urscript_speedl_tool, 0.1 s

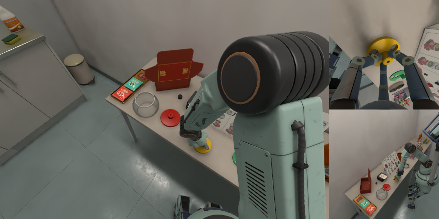R 188 699 265, 38 92 10, 90 -39 20, 21, tips 0 -14 147, 19 8 151, -19 9 152. Base. Camera 736, 0 83 56, 100 0 0

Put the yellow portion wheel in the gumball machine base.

speedl(in_tool([0.000, 0.028, -0.055, -0.01, 0.02, -0.04]), a=5)
rq_move(244)
set_thumb([0.000, 0.000, 0.000])
set_index([0.000, 0.000, 0.000])
set_middle([0.000, 0.000, 0.000])
set_base([0.000, 0.000, 0.00])
